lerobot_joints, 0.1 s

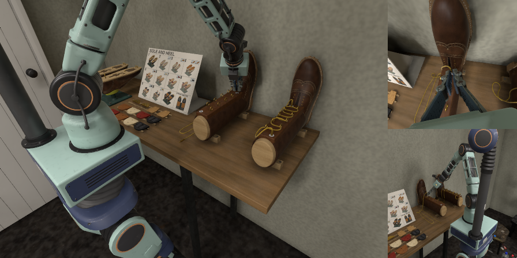R joints 31 30 11 112 60 25 -101, 603 -97 176, 54 26 -80, 43 -90 0, 6. Torso joints 438. Base. Camera -147 -558 534, 60 59 -54, 66 -75 -8
{"j1.pos": 31.0, "j2.pos": 29.8, "j3.pos": 11.0, "j4.pos": 111.6, "j5.pos": 60.2, "j6.pos": 24.6, "j7.pos": -100.6, "grip.pos": 4, "t1.pos": 437.9, "forward.pos": 0.0, "left.pos": 0.0, "turn_left.pos": 0.0}

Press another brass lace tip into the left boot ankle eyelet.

{"j1.pos": 31.2, "j2.pos": 30.1, "j3.pos": 11.3, "j4.pos": 111.6, "j5.pos": 60.5, "j6.pos": 24.4, "j7.pos": -101.2, "grip.pos": 0, "t1.pos": 437.9, "forward.pos": -0.1, "left.pos": 0.0, "turn_left.pos": 0.0}
